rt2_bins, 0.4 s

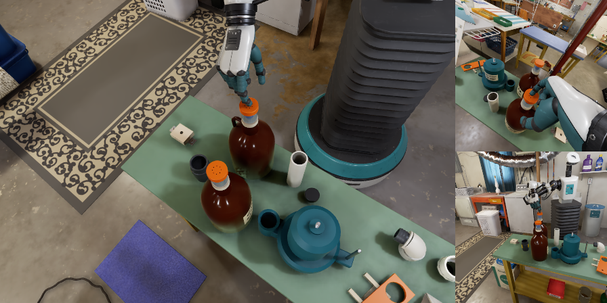R 503 -406 300, 11 31 -94, 96 -28 2, 34, tips 15 13 124, 17 82 125, 7 43 74, -10 40 66, -21 39 59. Base. Camera 923 -320 817, -44 -19 -88, -21 97 -11

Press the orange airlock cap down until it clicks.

0 131 127 142 129 124 128 167 128 128 128 127 127 128 128 128 128 128 128 128 128 128 128 128 128 128
